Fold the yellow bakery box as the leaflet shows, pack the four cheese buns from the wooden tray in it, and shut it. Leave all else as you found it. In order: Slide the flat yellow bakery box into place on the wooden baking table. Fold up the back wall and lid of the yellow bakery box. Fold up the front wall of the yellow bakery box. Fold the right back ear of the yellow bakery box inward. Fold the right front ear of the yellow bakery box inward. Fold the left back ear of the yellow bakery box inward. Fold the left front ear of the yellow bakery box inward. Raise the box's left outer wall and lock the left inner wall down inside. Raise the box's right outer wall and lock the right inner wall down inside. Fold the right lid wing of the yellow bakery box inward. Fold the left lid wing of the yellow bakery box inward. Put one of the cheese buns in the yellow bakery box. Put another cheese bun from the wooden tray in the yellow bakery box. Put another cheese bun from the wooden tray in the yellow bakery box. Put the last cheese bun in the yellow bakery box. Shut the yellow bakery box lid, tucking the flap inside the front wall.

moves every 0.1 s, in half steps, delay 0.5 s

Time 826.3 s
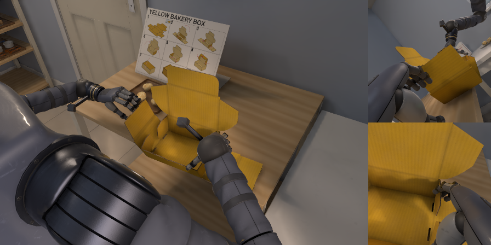C541 R507661400463589527561501579096t517478616i522617616m503621615r488617615l472614595e533629291 L444659449571564471446576535064t515493625i521414626m504414625r488413622l472411609e352627416

Rt500507502i499497502m501497502r500498502l500498502
Rt500508502i499496502m501496502r500498502l500497502
Rt500509501i499495502m501495503r500497502l500497502
Rt500511501i499494502m501494503r500496502l500497502
Rt500514502i500488505m500489505r500492503l500494504
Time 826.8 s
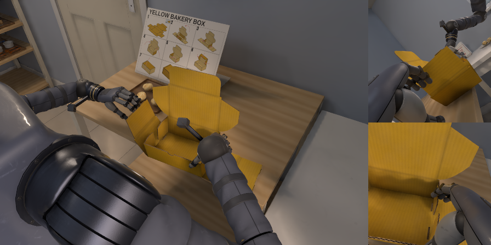C541 R507661400463589527561501579096t516494622i522609620m503615618r488615617l472612596e533629291 L444659449571564471446576535064t515493625i521414626m504414625r488413622l472411609e352627416

Rt500517501i500483504m500482504r500487502l500490506
Rt500506501i500490503m500487503r500485501l501488507
Rt499478498i500507499m500500501r500496500l500497502
Rt500465495i500516498m500511500r500509500l500506497
Rt500474495i500514497m500512499l500507496
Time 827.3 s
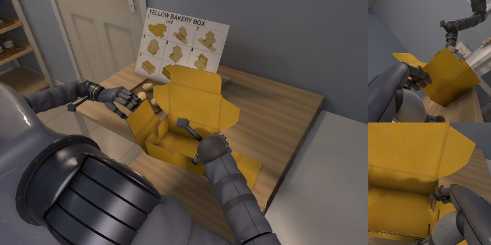C541 R507661400464589527561501579085t516506625i521602623m504609621r488611619l472608600e533629290 L444659449571564471446576535064t515493625i521414626m504414625r488413622l472411609e352627416

Rt500490497i500508498m500507499l500505497
Rt499500500r500501500
Rt500501501
hold
hold
